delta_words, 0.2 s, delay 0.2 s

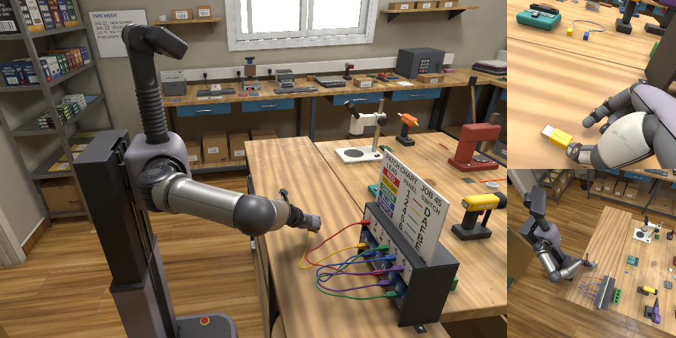R 173 702 868, 10 82 57, 98 0 -18, 13, tips 13 22 104, 12 57 105, 6 37 62, -8 34 55. Base. Camera 737, -2 47 88, 100 4 0

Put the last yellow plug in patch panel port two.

R down 6 away 7 tipaway 0t500499500i500501500m500500500r500500500 B500500500
